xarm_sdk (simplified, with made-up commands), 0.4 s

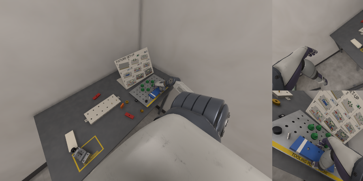R 360 -601 33, 0 1 -100, 100 0 0, 52, tips 15 14 124, 24 80 125, 6 81 125, -10 42 56, -22 42 51. L 332 511 484, 0 0 -100, -100 0 0, 96, tips 15 12 123, 21 -106 124, 4 -106 125, -13 -107 122, -28 -104 102. Base. Head -45 50. Camera 105 -55 721, 45 -45 -77, -71 -71 0
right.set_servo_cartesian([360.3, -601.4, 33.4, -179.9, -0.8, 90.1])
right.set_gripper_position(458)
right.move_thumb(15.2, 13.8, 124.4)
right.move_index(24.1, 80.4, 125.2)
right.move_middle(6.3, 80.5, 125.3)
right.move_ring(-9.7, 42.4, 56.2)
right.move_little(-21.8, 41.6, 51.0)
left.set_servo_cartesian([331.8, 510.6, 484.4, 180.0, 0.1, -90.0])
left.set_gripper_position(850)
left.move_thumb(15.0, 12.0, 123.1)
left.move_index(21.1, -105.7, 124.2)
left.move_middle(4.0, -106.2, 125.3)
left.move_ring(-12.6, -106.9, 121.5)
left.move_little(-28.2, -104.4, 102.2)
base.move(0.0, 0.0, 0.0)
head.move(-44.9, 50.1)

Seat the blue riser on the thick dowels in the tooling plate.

right.set_servo_cartesian([359.7, -600.7, 32.8, -179.9, -0.8, 90.1])
right.set_gripper_position(628)
right.move_thumb(15.1, 3.7, 124.5)
right.move_index(23.7, 89.5, 125.4)
right.move_middle(6.2, 89.6, 125.3)
right.move_ring(-9.7, 41.9, 59.7)
right.move_little(-21.8, 41.1, 54.0)
left.set_servo_cartesian([331.8, 510.8, 484.2, 180.0, 0.1, -90.0])
head.move(-44.8, 50.1)
